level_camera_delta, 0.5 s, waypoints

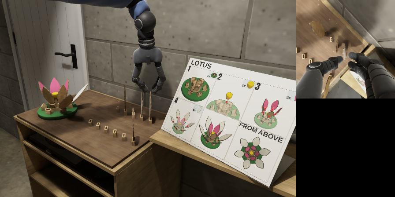R 10 331 925, 7 99 15, 100 -8 5, 14, tips 0 -19 176, 15 17 178, -15 18 178. Base. Camera 511, 0 38 93, 100 -1 0

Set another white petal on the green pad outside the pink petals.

R501528504500500501498t500502500i500498500m500498500 B500500500
